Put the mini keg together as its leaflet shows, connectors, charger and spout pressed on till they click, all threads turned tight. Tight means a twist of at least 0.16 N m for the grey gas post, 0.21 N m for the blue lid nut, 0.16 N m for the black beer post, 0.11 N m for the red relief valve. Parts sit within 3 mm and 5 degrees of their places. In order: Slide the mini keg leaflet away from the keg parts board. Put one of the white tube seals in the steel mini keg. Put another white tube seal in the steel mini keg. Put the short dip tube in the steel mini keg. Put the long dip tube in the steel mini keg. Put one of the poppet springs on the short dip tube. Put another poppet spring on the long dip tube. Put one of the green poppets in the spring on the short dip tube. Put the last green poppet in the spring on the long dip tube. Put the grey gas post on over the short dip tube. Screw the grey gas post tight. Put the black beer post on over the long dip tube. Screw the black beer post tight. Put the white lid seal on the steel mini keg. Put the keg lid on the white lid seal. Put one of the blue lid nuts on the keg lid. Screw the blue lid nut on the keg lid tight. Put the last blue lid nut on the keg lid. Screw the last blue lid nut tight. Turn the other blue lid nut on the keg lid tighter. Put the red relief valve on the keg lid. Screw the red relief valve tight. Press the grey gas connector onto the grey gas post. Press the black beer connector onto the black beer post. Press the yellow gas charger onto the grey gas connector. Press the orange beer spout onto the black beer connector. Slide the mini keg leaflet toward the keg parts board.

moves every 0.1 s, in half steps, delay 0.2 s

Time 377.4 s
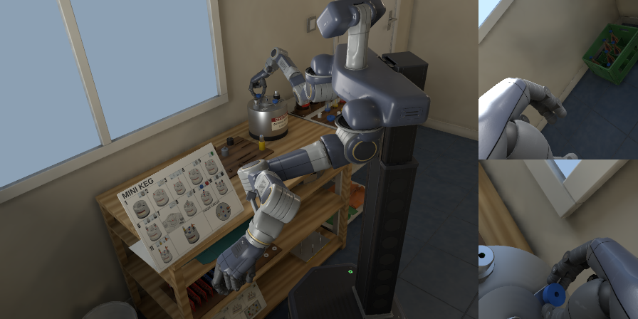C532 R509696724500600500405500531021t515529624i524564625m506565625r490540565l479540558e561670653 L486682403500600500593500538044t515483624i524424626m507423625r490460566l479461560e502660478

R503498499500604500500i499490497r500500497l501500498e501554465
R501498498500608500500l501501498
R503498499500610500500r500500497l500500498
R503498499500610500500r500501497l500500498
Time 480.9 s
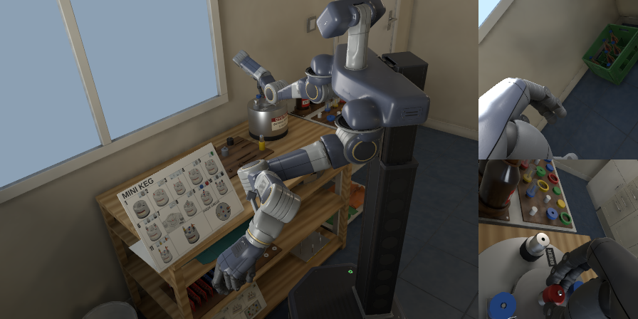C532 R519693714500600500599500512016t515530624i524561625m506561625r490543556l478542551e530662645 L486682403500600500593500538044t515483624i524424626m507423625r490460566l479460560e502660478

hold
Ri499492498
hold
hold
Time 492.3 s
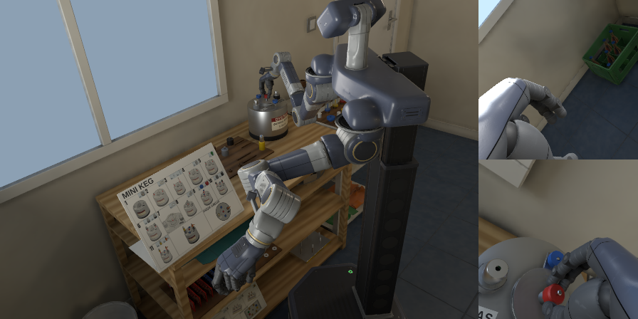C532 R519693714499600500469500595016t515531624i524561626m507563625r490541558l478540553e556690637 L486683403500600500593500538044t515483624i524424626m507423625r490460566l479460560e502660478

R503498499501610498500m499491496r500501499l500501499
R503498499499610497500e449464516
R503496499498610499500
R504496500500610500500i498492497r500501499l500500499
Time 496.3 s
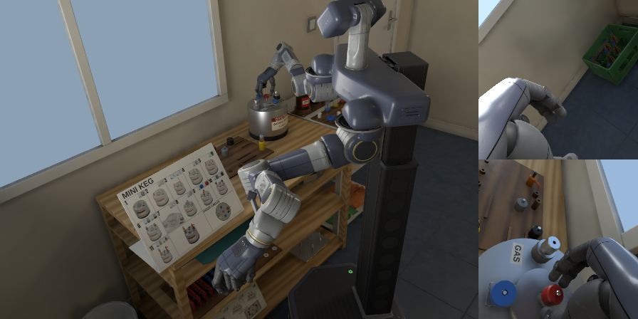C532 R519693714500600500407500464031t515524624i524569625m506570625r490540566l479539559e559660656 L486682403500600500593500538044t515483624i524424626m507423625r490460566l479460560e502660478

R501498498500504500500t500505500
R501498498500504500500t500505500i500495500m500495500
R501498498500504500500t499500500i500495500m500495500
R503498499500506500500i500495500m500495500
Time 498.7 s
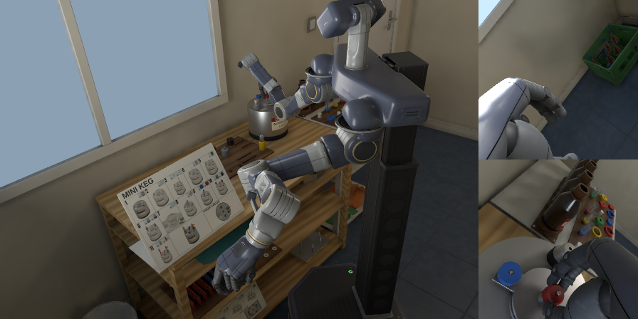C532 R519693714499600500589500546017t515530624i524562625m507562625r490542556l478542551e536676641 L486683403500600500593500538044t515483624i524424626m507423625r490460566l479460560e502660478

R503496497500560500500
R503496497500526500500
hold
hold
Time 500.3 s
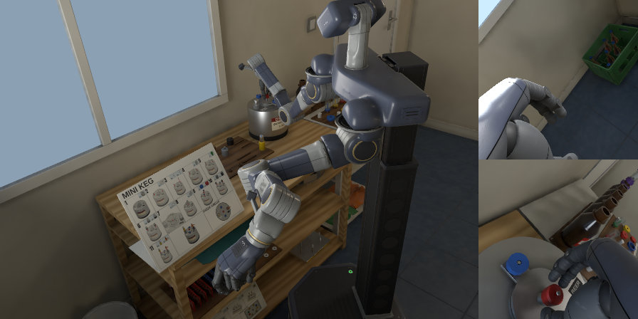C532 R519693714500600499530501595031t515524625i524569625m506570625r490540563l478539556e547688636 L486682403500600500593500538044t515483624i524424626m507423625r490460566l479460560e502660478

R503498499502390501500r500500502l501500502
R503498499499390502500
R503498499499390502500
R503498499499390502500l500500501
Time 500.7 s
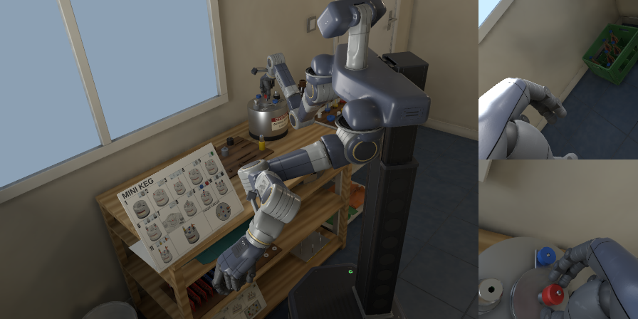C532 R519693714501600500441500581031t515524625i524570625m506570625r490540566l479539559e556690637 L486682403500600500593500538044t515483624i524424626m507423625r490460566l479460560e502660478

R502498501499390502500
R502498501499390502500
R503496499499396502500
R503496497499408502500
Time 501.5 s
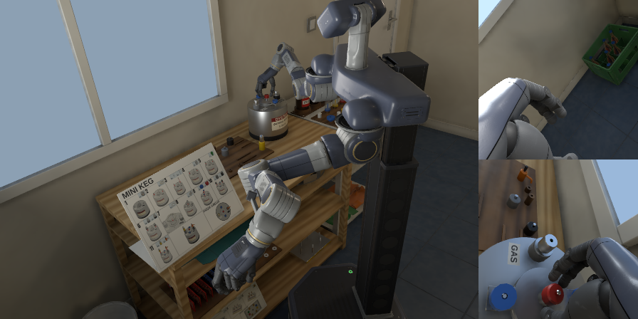C532 R519693714500600500407500464031t515524625i524570625m506570625r490540566l479539560e559661656 L486682403500600500593500538044t515483624i524424626m507423625r490460566l479460560e502660478

R503498497500500500500
hold
Rt500504500i500497500m500497500
R503498499500502500500t500506500i500496500m500495500
R503498499502504501500i500496500m500495500
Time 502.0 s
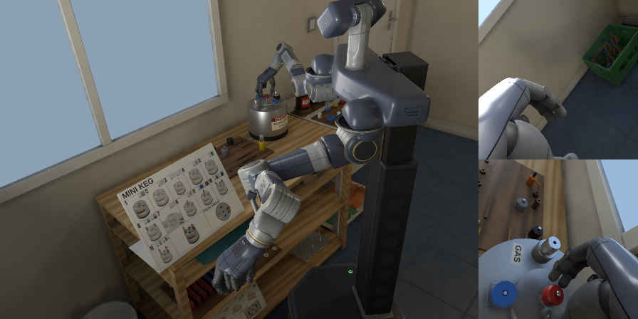C532 R519693714500600500407500464030t515524625i524569625m506569625r490540566l479539560e559660656 L486682403500600500593500538044t515483624i524424626m507423625r490460566l479460560e502660478

R503498499502504501500t500505500i500496500m500495500
R501498498500504500500t500500499i500496500m500495500
R502498496500504500500t500499500i500495500m500495500
R502498496500506500500t500505499i499499500m500498499
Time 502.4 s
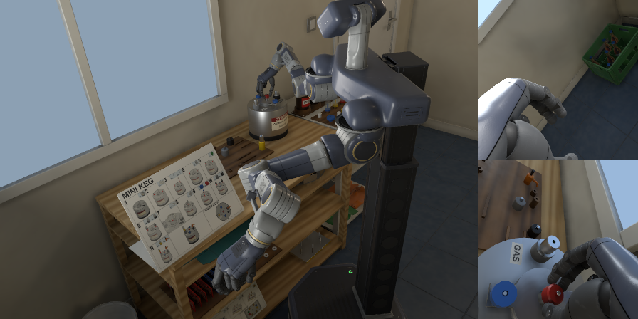C532 R519693714500600500406500467020t515528625i524564625m506563626r490540566l479539560e559662656 L486682403500600500593500538044t515483624i524424626m507423625r490460566l479460560e502660478

R503498497500506500500t502519495i499495498m499494497r500501498l500500498
R504498500500508500500t503528491i498491497m499490495r500500497
R503498499500534500500t504527490i498489496m499489495l501500497
R501498498500566500500i498488496m500488494r500500497
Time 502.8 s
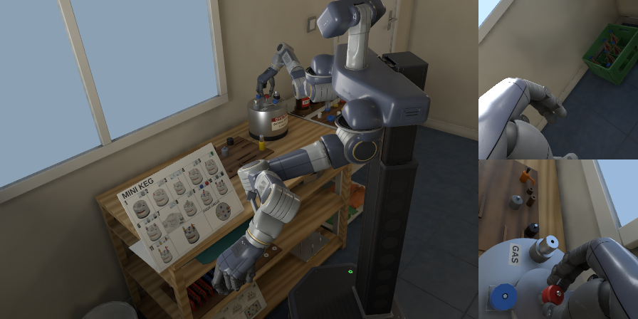C532 R519693714500600500403500474016t515531624i524563625m506562625r490540564l478539558e560664655 L486682403500600500593500538044t515483624i524424626m507423625r490460566l479460560e502660478

R501496498502588501500t503527489i498487495m500487494r500500497l501501498e510586454
R501496498500600500500t503529488i498486495m500486494r500500497l500500498
R501496498500604500500r500500497l500500498
R501496498500606500500l500500498
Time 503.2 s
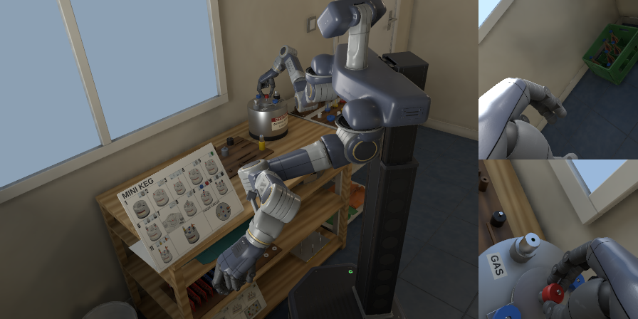C532 R519693714500600500409500541016t514532624i524563625m507562625r490540561l479540555e561681646 L486682403500600500593500538044t515483624i524424626m507423625r490460566l479460560e502660478

R501496498500608500500t504529488r500501497l500501498
R501496498500608500500
R501496498502586501500l500501498
R503496499503544499500r499501499
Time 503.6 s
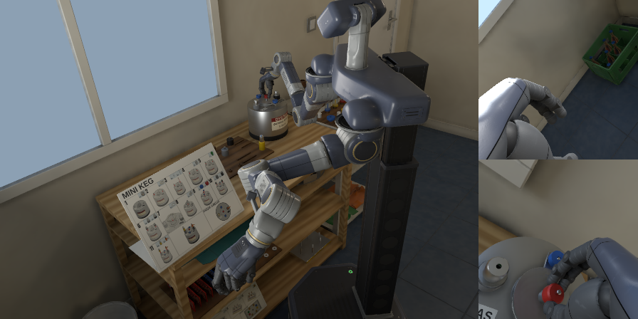C532 R519693714499600500465500594016t514532624i524563625m507562625r491541558l479541553e556690637 L486683403500600500593500538044t515483624i524424626m507423625r490460566l479460560e502660478

hold
R502496501498502499500
Rr500501499l500501499
hold
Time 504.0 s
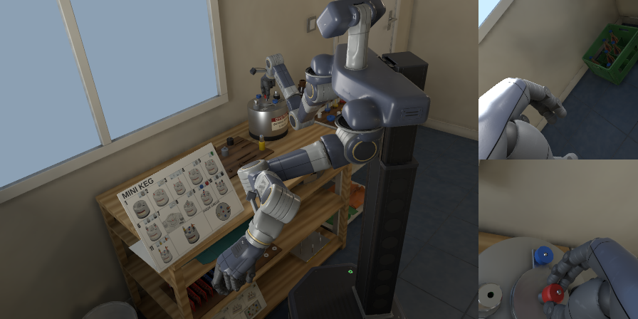C532 R519693714500600500476499597016t514532624i524563625m507562625r490542557l478541552e554691636 L486683403500600500593500538044t515483624i524424626m507423625r490460566l479460560e502660478

R503496499500512500500
R503496499500538500500
R503496499500552500500t505526490i498487496m499487494r500501500
R503496499500548500500t504520493i498490497m499490496
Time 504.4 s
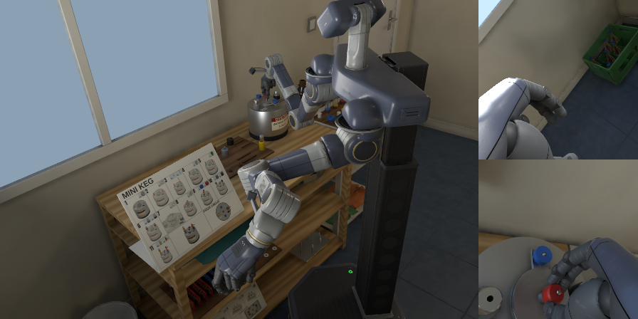C532 R519693714499600500489500599016t514532624i524563625m507562625r490542556l478542551e553691635 L486682403500600500593500538044t515483624i524424626m507423625r490460566l479460560e502660478

R503496499500540500500t504522492m499489495e485488509
R503496499500538500500t504521493
R503496499498538499500t505524491i498489496
R503496499498536499500t506527490i498488496m499487494
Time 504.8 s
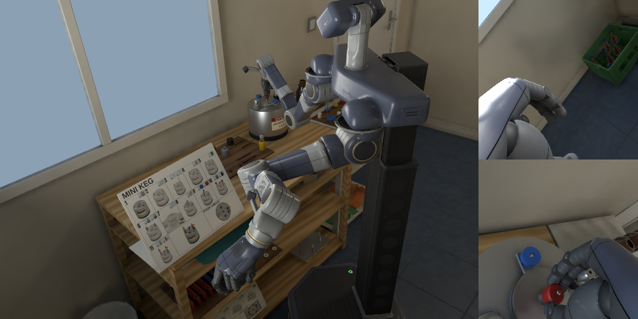C532 R519693714499600501522500598016t513531624i524562625m507562625r490543556l478542551e549689636 L486683403500600500593500537044t515483624i524424626m507423625r490460566l479460560e502660478

R504496500500536500500t508530488i498487495m499485493
R505496498500538500500
R505496498500530500500t510530488
R503496497500516500500
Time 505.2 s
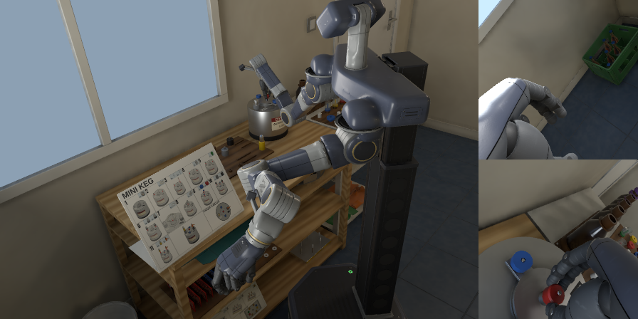C532 R519693714500600500550500586015t511532624i524561625m507562625r490543556l478542551e545686638 L486683403500600500593500538044t515483624i524424626m507423625r490460566l479460560e502660478

hold
Rt512530488
hold
Rt507517495i498494498m499491496
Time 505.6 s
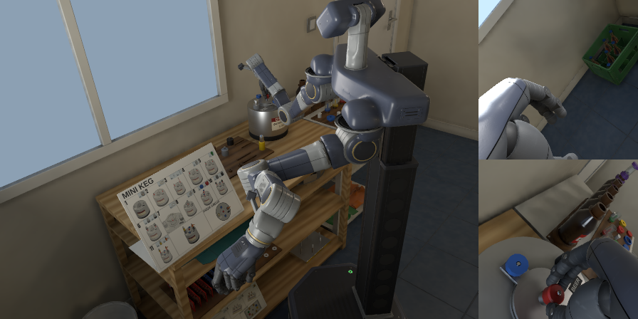C532 R519693714500600500554500584015t511532624i524561625m507562625r490543556l478542551e543685638 L486682403500600500593500538044t515483624i524424626m507423625r490460566l479460560e502660478

Rt500502500i500499500m500499500
Rt499499500i500501500m500501500
Rt500498500i500502500m500502500
Rt500497499i500504499m500503499
Rt501493500i500507500m500507500r500499502l500499501
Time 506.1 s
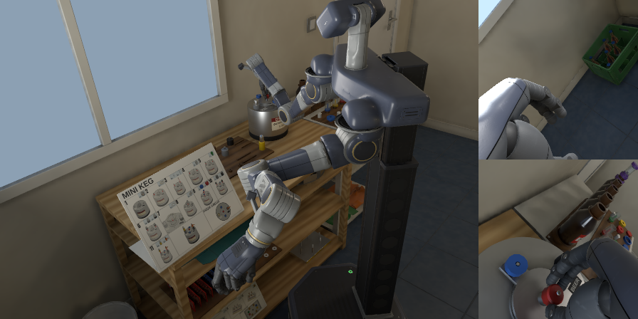C532 R519693714500600500554500584020t511529625i525563625m508564626r490543556l478542551e543685638 L486682403500600500593500537044t515483624i524424626m507423625r490460566l479460560e502660478

R503498499t503487500i499515500m499512500r500497503l500499503
Rt503490500i499511501r500498506l501497504
R501498498t503494500r500499505l500499504
hold
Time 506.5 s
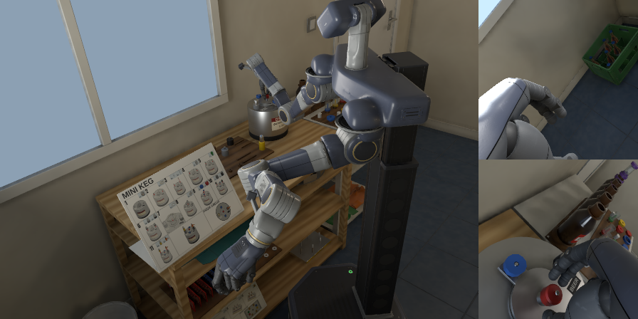C532 R519693714500600500554500584044t513517624i524577625m507576625r490540561l478540554e543685638 L486683403500600500593500538044t515483624i524424626m507423625r490460566l479460560e502660478

Rt501500500r500500502l500500502
Rr500500502
Rr500500502l501500502
Rr500500502
R503488499r500500502l500500502
R503468499
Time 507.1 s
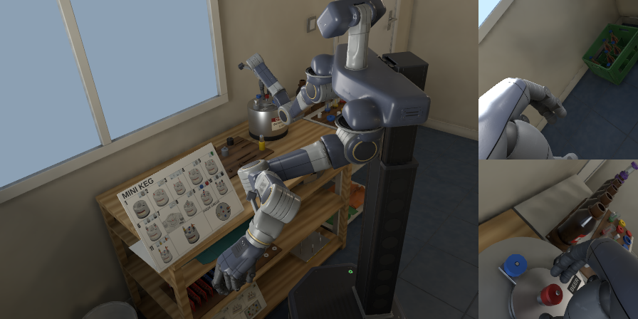C532 R519693714500600500554500584045t515517624i524577625m507577625r490541564l478540557e543685638 L486683403500600500593500538044t515483624i524424626m507423625r490460566l479460560e502660478

R497452492500496500500
R483446479500488500500l501499501
R468458465500478500500
R454484452500470500500
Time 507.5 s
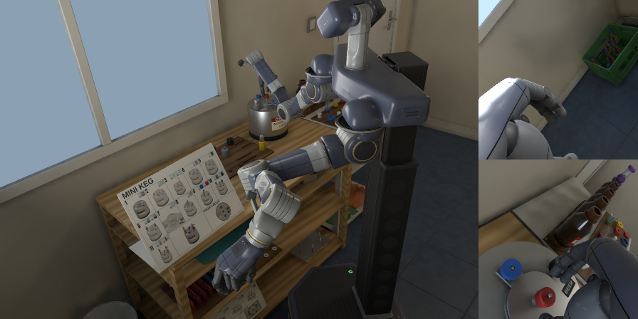C532 R518686713500600500552500586045t515517624i524577625m507577625r490541566l478540559e541681640 L486682403500600500593500538044t515483624i524424626m507423625r490460566l479460560e502660478

R446508445500466500500
R444514444500464500500e501526474
R446514445500462500500
R446514445500462500500
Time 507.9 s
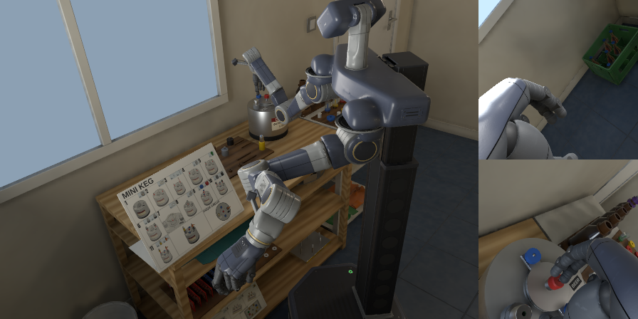C532 R507683702500600500531500595045t515517624i524577625m507577625r490540566l479539560e540685636 L486683403500600500593500538044t515483624i524424626m507423625r490460566l479460560e502660478

R444514444500464500500
R444514444500464500500
R446514445499464502500
R446514445497464501500
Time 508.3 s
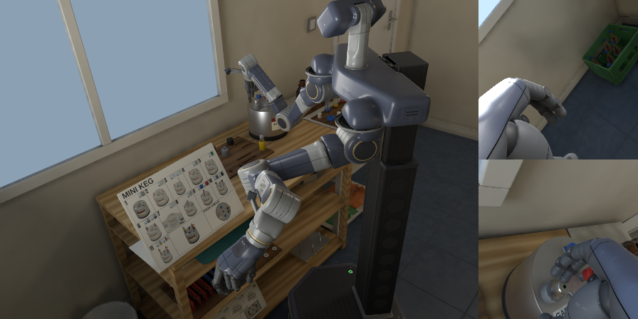C532 R495687690500600501503499600045t515517624i524577625m507577625r490540566l479539560e540690630 L486683403500600500593500538044t515483624i524424626m507423625r490460566l479460560e502660478

R446514445500464500500
R446514445500464500500
R446516445499464502500
R446520445499464502500
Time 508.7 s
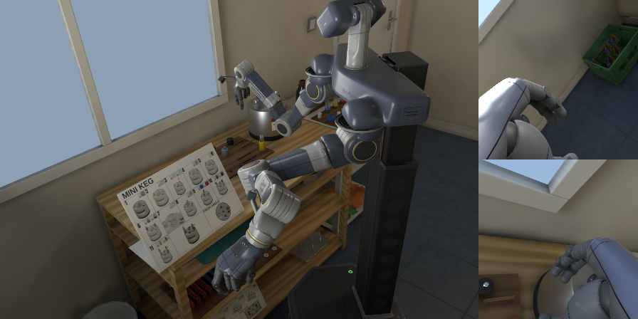C532 R481691677501600500472500596045t515517624i524577625m507577625r490540566l479539560e539693625 L486683403500600500593500538044t515483624i524424626m507423625r490460566l479460560e502660478

R446530445500464500500
R447548447500464500500e509518480
R452570451499468502500e518524475
R462588463499476502500
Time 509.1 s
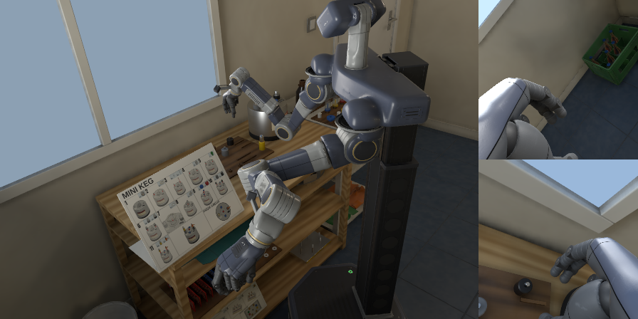C532 R469698664500600500447500585045t515517624i524577625m507577625r490540566l479539560e539696621 L486683403500600500593500538044t515483624i524424626m507423625r490460566l479460560e502660478

R475596473500482500500
R487596485500490500500
R494584493499496502500
R500560496
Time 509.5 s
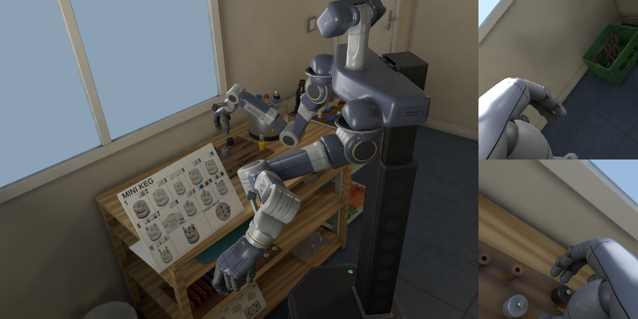C532 R463716658501600500436500577045t515517624i524577625m507577625r490540566l479539560e545702613 L486683403500600500593500538044t515483624i524424626m507423625r490460566l479460560e502660478

R503536499
R502518501
R502508501
hold
